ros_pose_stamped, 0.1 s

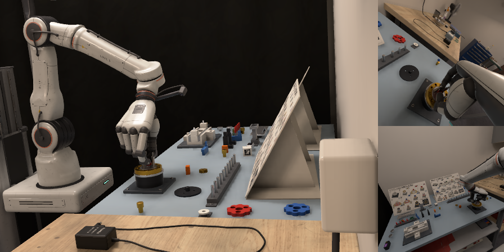R 470 -168 73, 0 -4 -100, -3 -100 4, 2, tips 25 49 155, 26 81 157, 9 64 89, -14 61 80, -31 60 72. Base. Camera 940 -1378 424, -26 95 -19, 96 25 -9
pose: {position: {x: 0.4703, y: -0.1677, z: 0.0726}, orientation: {x: 1.000, y: -0.017, z: -0.002, w: 0.018}}
gripper: {position: 0.0024}
thumb: {thumb_x: 0.0247, thumb_y: 0.0486, thumb_z: 0.1549}
index: {index_x: 0.0256, index_y: 0.0811, index_z: 0.1569}
middle: {middle_x: 0.0094, middle_y: 0.0636, middle_z: 0.0889}
ring: {ring_x: -0.0141, ring_y: 0.0607, ring_z: 0.0795}
little: {little_x: -0.0313, little_y: 0.0596, little_z: 0.0720}
base: {forward: 0.0000, left: 0.0000, turn_left: 0.000}

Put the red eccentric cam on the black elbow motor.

pose: {position: {x: 0.4700, y: -0.1679, z: 0.0704}, orientation: {x: 1.000, y: -0.016, z: -0.001, w: 0.018}}
gripper: {position: 0.0001}
thumb: {thumb_x: 0.0252, thumb_y: 0.0586, thumb_z: 0.1506}
index: {index_x: 0.0272, index_y: 0.0723, index_z: 0.1521}
ring: {ring_x: -0.0147, ring_y: 0.0608, ring_z: 0.0793}
little: {little_x: -0.0308, little_y: 0.0595, little_z: 0.0718}
base: {forward: -0.0001, left: -0.0001, turn_left: 0.000}
